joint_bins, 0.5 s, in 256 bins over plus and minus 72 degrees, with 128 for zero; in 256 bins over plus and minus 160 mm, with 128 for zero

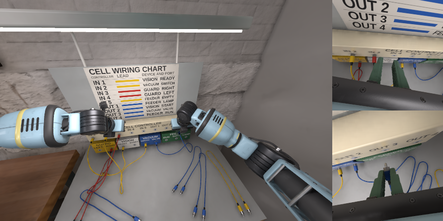R joints 70 17 -62 84 46 -89 44, 563 -74 175, 36 7 -93, 18 -98 -1, 13. L joints 103 54 -103 121 48 -69 79, 506 234 254, 67 0 -75, 1 -100 1, 21. Torso joints 519. Base. Head 0 34. Camera 97 1 642, 83 0 -57, 0 -100 0

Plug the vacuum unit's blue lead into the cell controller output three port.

129 126 128 122 128 130 125 0 128 128 128 128 128 128 128 49 128 128 128 128 128 128
